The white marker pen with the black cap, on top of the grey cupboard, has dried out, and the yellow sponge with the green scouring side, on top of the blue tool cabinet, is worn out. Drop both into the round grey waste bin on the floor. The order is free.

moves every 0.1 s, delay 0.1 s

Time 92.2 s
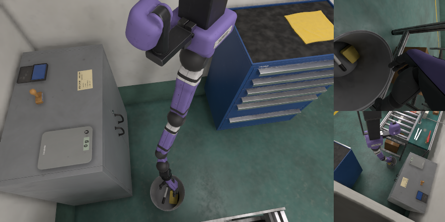C561 R503852300462581455592530477077t515502622i521593622m504594623r487593619l472593603e514738373

hold
R501491497t500499500i500501500m500501500r500501500l500501499
R503480495500501499500t500491500i500508498m500509500r500510500l500507496
R506469497t500488500i500510497m500511500r500510501
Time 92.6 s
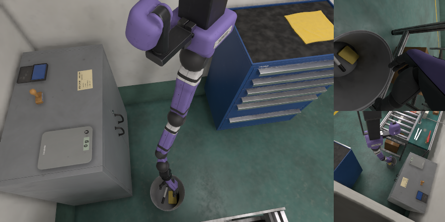C561 R503850299462581455592530477077t515502622i521593622m504594623r487593619l472593603e515738374

R506462499500500499500l499507496
R505458503500500500500
R504457505501501501500m500502500r500502499
R504462508501501502500
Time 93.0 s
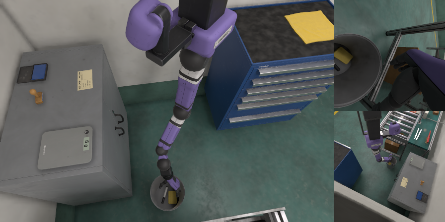C561 R505835299463581455593530477093t515490622i521603619m504604623r487603620l472601599e523741386

R503470507501501503500
R501479506r500501500
R500485504500500501500
R499493502500500501500
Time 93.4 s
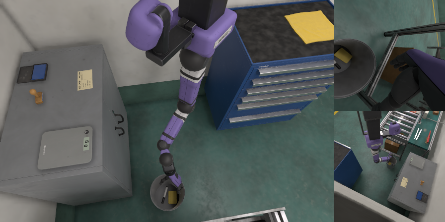C561 R506821302460581457591533476093t515490622i521603619m504605623r487605619l471602598e528742395

R500498500
hold
R500500500
hold
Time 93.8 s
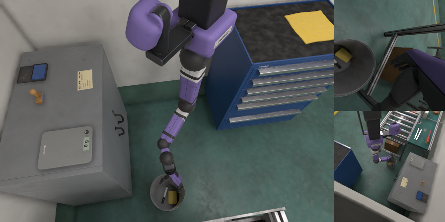C561 R506820302459580457591534476093t515490622i521603619m504605623r487606619l471602598e529742396

hold
hold
hold
hold
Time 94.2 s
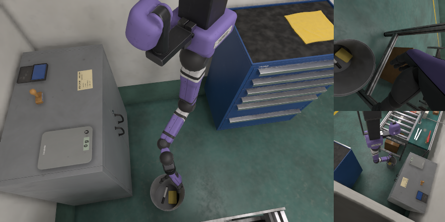C561 R506820302459580457591534476093t515490622i521603619m504605623r487606619l471602598e529742396

hold
hold
hold
hold
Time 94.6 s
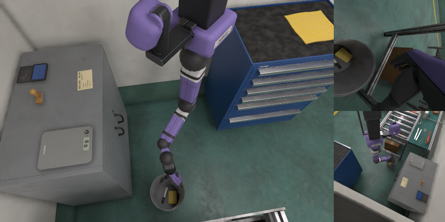C561 R506820302459580457591534476093t515490622i521603619m504605623r487606619l471602598e529742396

done
